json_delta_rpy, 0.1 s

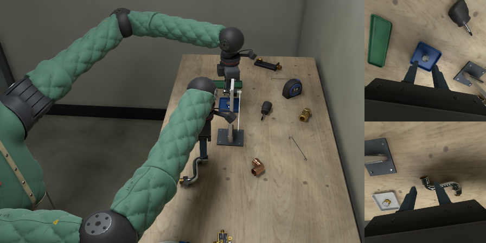R 643 339 64, 0 0 -100, 30 -95 0, 45. L 645 652 70, 0 0 -100, 44 -90 0, 36. Base. Camera 919 -499 874, -30 72 -62, 94 34 -5

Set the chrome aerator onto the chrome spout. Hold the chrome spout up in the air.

{"right": {"position": {"x": -1.0, "y": 0.1, "z": -10.4}, "rotation": {"roll": 0.1, "pitch": 0.2, "yaw": 0.3}}, "left": {"position": {"x": 0.5, "y": 0.4, "z": -10.8}}}
